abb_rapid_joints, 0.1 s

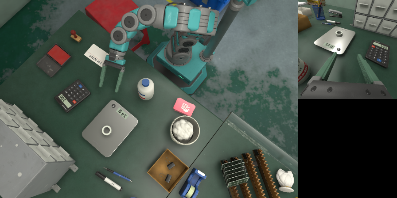R joints 47 -5 -16 29 90 26 89, 545 -67 69, 80 30 -53, 35 -94 0, 66. Torso joints 188. Camera 662 265 1060, -19 -15 -97, -64 77 0
MoveAbsJ [47.3,-5.2,-16.1,29.0,90.0,26.5,89.1], vmax, fine, tool0;
g_MoveTo 66.0;
Set_torso [187.7];

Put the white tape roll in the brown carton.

MoveAbsJ [41.3,-4.1,-18.0,27.6,92.5,24.9,94.6], vmax, fine, tool0;
Set_torso [189.1];
